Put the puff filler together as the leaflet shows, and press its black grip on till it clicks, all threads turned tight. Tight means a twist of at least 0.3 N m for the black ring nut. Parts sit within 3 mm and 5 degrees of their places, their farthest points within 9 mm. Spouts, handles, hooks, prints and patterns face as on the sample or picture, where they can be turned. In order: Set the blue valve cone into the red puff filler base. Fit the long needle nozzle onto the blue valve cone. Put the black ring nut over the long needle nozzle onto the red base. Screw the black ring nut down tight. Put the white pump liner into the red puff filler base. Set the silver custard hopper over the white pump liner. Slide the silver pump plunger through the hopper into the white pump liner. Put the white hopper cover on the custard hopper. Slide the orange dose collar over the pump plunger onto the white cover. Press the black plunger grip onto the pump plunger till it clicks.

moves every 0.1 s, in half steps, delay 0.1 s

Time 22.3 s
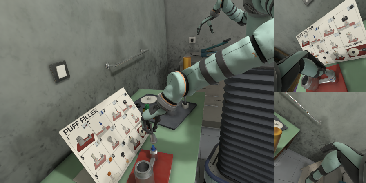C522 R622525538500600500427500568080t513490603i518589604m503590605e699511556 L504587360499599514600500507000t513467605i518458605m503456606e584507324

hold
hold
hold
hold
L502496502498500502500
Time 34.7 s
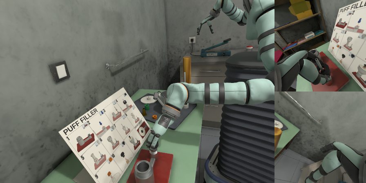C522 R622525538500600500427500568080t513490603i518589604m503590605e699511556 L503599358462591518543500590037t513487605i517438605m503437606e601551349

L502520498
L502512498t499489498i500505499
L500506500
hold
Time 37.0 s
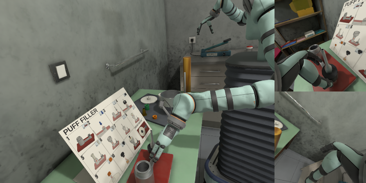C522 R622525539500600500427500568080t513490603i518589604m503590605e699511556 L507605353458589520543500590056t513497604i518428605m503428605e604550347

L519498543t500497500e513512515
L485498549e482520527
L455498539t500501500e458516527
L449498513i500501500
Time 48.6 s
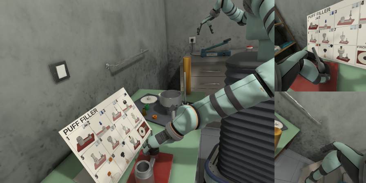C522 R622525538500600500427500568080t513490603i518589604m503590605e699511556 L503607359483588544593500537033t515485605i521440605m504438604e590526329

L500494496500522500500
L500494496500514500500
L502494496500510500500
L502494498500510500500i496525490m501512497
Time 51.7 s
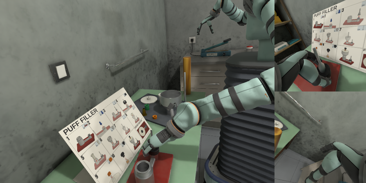C522 R622525538500600500427500568080t513490603i518589604m503590605e699511556 L504606358475588540585500553053t513493604i518428605m504428605e595532331

L504498502500468500500
L504498502500468500500e520540531
L504498502500468500500
L502496502498470502500
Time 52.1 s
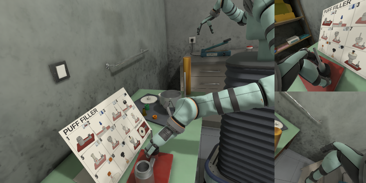C522 R622525538500600500427500568080t513490603i518589604m503590605e699511556 L504606358466588533569499572053t513493604i518428605m504428605e601541338

L502496502498470502500
L502498502500468500500
L502498502500468500500
L502498502500480500500t500496500i500505500m500504500
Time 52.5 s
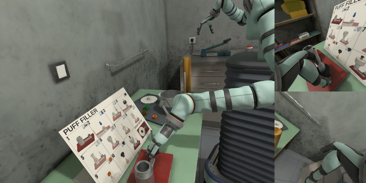C522 R622525538500600500427500568080t513490603i518589604m503590605e699511556 L504606358459588524550500587053t513493604i518428605m504428605e603550347

L500498500500498500500t501489500i499506500
L500496498500510500500t500498500i500501500m500502500
L500496498500516500500t500495500i500504500m500506500
L500498498500514500500t500501500i500509500m500510500
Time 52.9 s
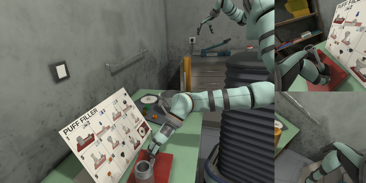C522 R622525539500600500427500568080t513490603i518589604m503590605e699511556 L503606359459588524549500587044t513489605i518432606m504432605e603552349

L502498498500508500500i500512500m500512500
Lt500490499i500505499m500501499
Lt501472494i499511497m500504498
Lt503459486i499519493m500508496
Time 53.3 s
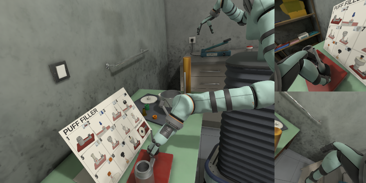C522 R622525538500600500427500568080t513490603i518589604m503590605e699511556 L503606358461588526554500584038t513488605i518438606m504438606e603550347

Lt504460485i499522493m500511496
L500496498t504459483i499526491m500516495
Li499527490
hold
L500496496500506500500
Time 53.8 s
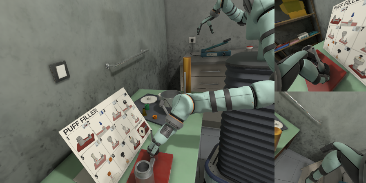C522 R622525539500600500427500568080t513490603i518589604m503590605e699511556 L504606359461588526554500584035t512485605i516438605m503438605e603550347

L500496496500516502500e496476472
L500496496500524502500
L500496496500528500500
L500496496500528500500
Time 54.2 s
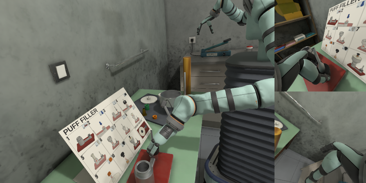C522 R622525539500600500427500568080t513490603i518589604m503590605e699511556 L504606359463588529563500578034t514486605i515438605m502439605e602546342

L500496498500528500500
L498496498500528500500t499458482i502525491m502512496
L498496498502528500500
L498494500502530500500
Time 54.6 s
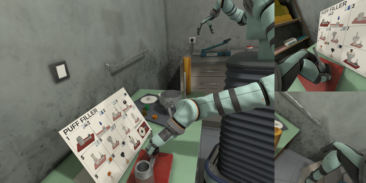C522 R622525538500600500427500568080t513490603i518589604m503590605e699511556 L504606358470588536577501564034t518486605i515439605m502440604e599539336

L498494500500530500500
L498494502500530500500t496458482
L500494500500530500500
L500494498502526500500
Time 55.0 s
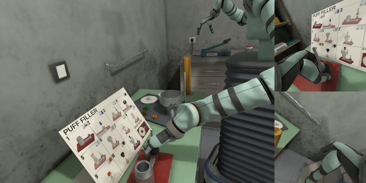C522 R622525538500600500427500568080t513490603i518589604m503590605e699511556 L503607359478588541588501547033t518486605i518440605m502440604e594531331

L500494498502520500500
L502494498500514500500t494458482i499523492
L502494498500512500500
L502494498502512498500
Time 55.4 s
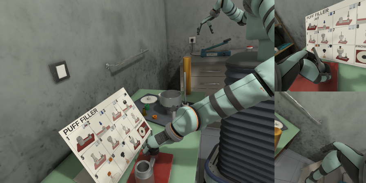C522 R622525538500600500427500568080t513490603i518589604m503590605e699511556 L503607359483588544594501534033t519485605i518440604m502440604e589525329

L502494498500512498500t492458481
L502494498500512500500
L502496500500498500500
hold
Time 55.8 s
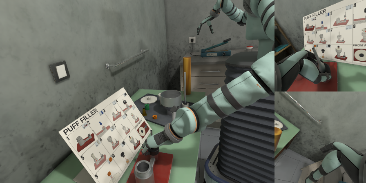C522 R622525539500600500427500568080t513490603i518589604m503590605e699511556 L503607359486588545596500529033t519485605i519440605m502440604e586522328

Lt491458481
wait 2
Lt495466488i498517495m502509498
L502494496t496488498i499506499m501503500
Lt500501500i500499500m500499500
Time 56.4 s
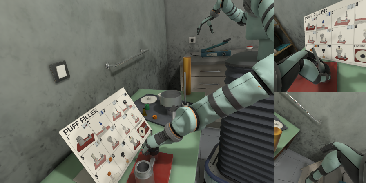C522 R622525539500600500427500568080t513490603i518589604m503590605e699511556 L503607359485589544595500532033t517485605i519440605m502440604e587523329

Lt499501500i501499500
Lt499501500i501498500m500498500
Lt499501499i501498500m500498500
Lt498505499i500494500m500494500
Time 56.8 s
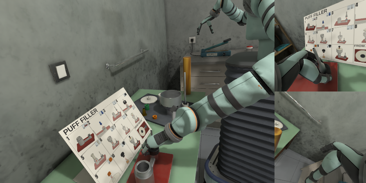C522 R622525538500600500427500568080t513490603i518589604m503590605e699511556 L503606358485588544595500531038t518489605i519438605m502438604e587523328

L502492500t496510499i499489501m500488501
L502474500t495508500m501489501
L502454504t496504500m501494501
L503436520500502500500t498499500i499499499
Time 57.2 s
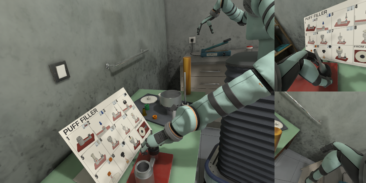C522 R622525538500600500427500568080t513490603i518589604m503590605e699511556 L503604358486588544595500531055t515496604i519428606m502428605e587521327

L504426538500504500500
L506434565496510500500i499500500
L506450589494514498500
L504464602492520497500
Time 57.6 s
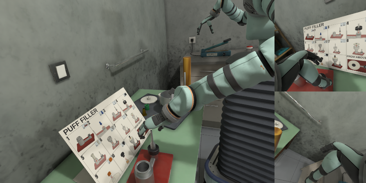C522 R622525538500600500427500568080t513490603i518589604m503590605e699511556 L504591367487589543596500527056t513496604i518427605m503427605e587513324

L501474604490524497500t499502500i500498500m500497500e447492521
L501480606488526499500t499504500i500495500m500495500e440494526
L505484607488528499500
L507484607488530499500t500503500
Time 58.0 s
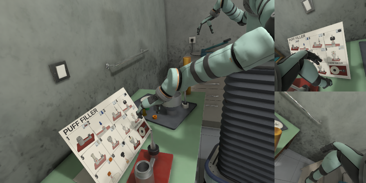C522 R622525538500600500427500568080t513490603i518589604m503590605e699511556 L504585389495593538599500511059t513497604i518425606m503424605e577512328

L507484607486530499500
L507488607486532501500
L509488607486532501500
L511488607486532503500
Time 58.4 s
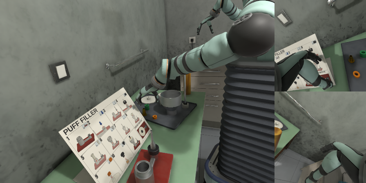C522 R622525538500600500427500568080t513490603i518589604m503590605e699511556 L505583413503596527599500488065t513500604i518422606m503422605e563515338

L515490605486534503500
L517492605488532505500
L521494606488530505500
L527496604488530505500
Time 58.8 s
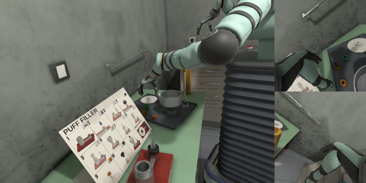C522 R622525538500600500427500568080t513490603i518589604m503590605e699511556 L508582436505599515593500464065t513500604i518422606m503422605e553522352

L532500600490528505500
L540506599492526505500
L546510593492524507500
L557520580494520508500
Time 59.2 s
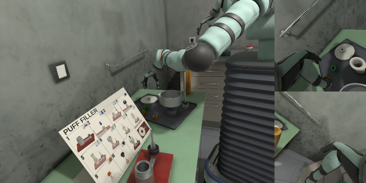C522 R622525539500600500427500568080t513490603i518589604m503590605e699511556 L515583458504600505584500445065t513500604i518422606m503422605e548530370

L564532564496516506500
L558538540498510502500e514530539
L545538521500506500500
L528532506500502500500
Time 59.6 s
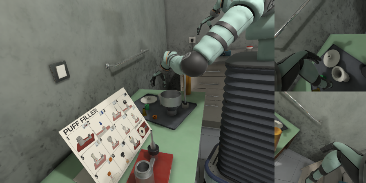C522 R622525539500600500427500568080t513490603i518589604m503590605e700511556 L527590473500600501576500435065t513500604i518422606m503422605e550538383

L514520499
L506510498
hold
L500498498
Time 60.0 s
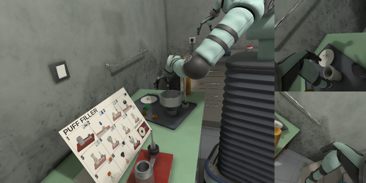C522 R622525539500600500427500568080t513490603i518589604m503590605e700511556 L531595474500600500576500435065t513500604i518422606m503422605e552541384

hold
hold
L498508500t500497500i500501500m500503500
L496522500i500500499m500501500
L498530500t500492501i500503500m500502500
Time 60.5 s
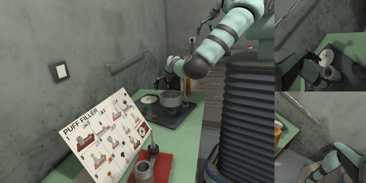C522 R622525539500600500427500568080t513490603i518589604m503590605e700511556 L530597474500600500576500435065t513499604i518422606m503422605e552542384

L500530500t500496500i500503500m500504500
L500524498t500491500i500509500m500510500
L502516498t500491500i500512500m500512500
Lt500496500m500505500
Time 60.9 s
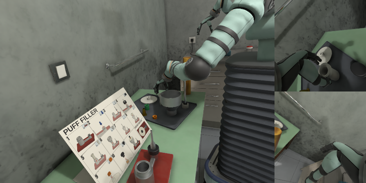C522 R622525539500600500427500568080t513490603i518589604m503590605e700511556 L530603474500600500576500435053t513493605i518426605m503427605e554544386

Lt500496500i500505500m500505500
L500498498t500498500i500500499m500501500
Lt500493499i500502499m500502499
Lt500489499i500505500m500503499
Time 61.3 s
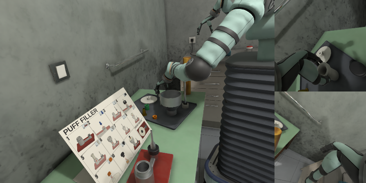C522 R622525539500600500427500568080t513490603i518589604m503590605e700511556 L530604474500600500576500435043t513489605i518433605m503433606e554544386

Li500506500
Lt501489499i500508500m501506499
hold
hold
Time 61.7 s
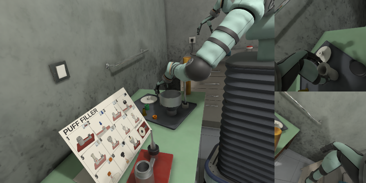C522 R622525539500600500427500568080t513490603i518589604m503590605e700511556 L530604474500600500576500435041t513487605i518434605m503433605e554544386

L500474498
L498448496
L487428485500496500500
L470418470500492500500e472460472
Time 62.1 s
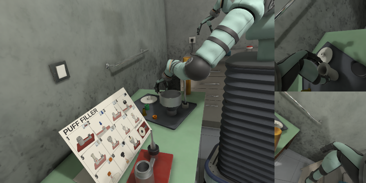C522 R622525539500600500427500568080t513490603i518589604m503590605e700511556 L530599474500600501576500435041t513488605i518434606m504434605e553543385

L455424451500488500500
L446436434500482500500
L445450422500476500500
L447460415500474500500
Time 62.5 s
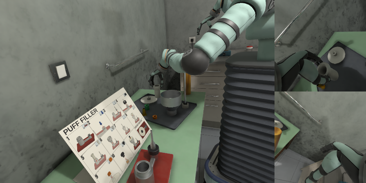C522 R622525539500600500427500568080t513490603i518589604m503590605e700511556 L520584464500600501582500442041t513488605i518434606m504434605e548534376

L452466411500472500500
L456470407500470500500
L460476403498468500500e506454442
L462478401498466500500e507452446
